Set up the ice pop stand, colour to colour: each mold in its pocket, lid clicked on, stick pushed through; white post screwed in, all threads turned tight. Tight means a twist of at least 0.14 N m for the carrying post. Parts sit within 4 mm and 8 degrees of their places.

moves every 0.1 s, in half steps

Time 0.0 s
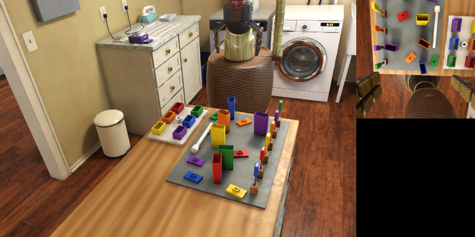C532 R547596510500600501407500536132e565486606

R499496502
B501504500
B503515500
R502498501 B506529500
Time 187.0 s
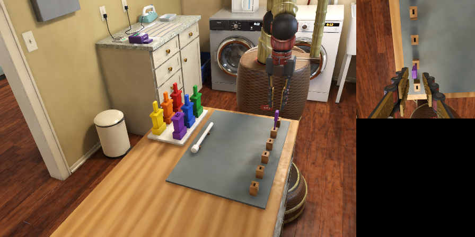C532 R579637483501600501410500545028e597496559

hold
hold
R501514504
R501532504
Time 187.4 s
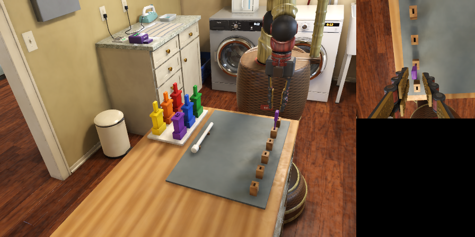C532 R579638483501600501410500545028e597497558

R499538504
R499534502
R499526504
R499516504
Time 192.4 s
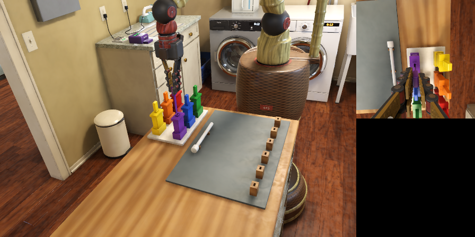C532 R485618495501600500411501545011e558505559

hold
hold
hold
hold
R502498501
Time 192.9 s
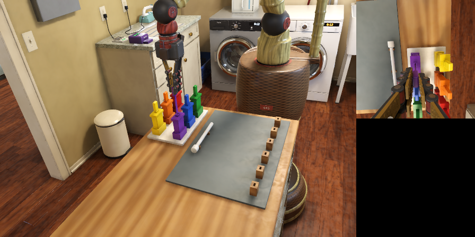C532 R485618495501600500411501545011e559505558

R504502501
R504502501
R502502501
R502502501
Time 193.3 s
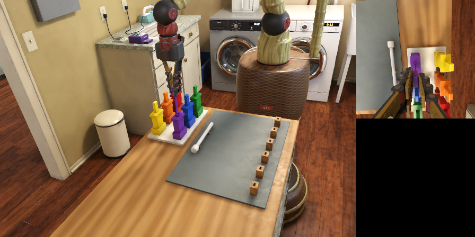C532 R485619495501600500411501545011e558506558

R503504503
hold
hold
hold
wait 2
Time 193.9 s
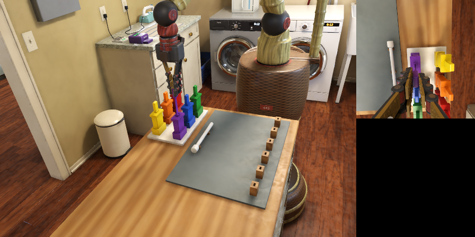C532 R486620495501600500411501545011e558506558

R504496501
hold
R504494501
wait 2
R503512503
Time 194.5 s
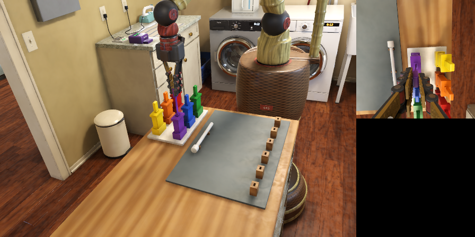C532 R486620495501600500411501545011e558506558

R503528503
R505546503
R505566503
R504574501
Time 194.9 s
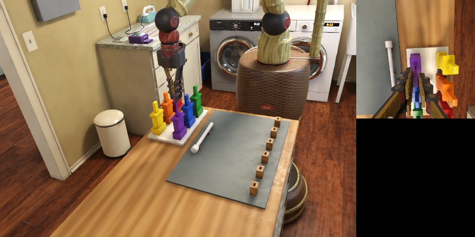C532 R486627496500600499411501545011e556508556

R505570503
R505558503
R505546505500498500500
R507532504
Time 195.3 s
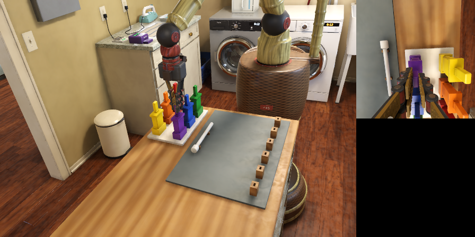C532 R486638495501600500411501545011e553513554

R507522504
hold
hold
R503510503
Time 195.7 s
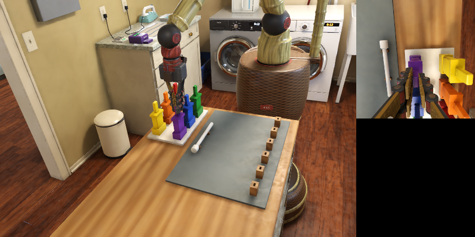C532 R486639495500600500410500544011e553513553

R503502503
R503500503
hold
R505500503
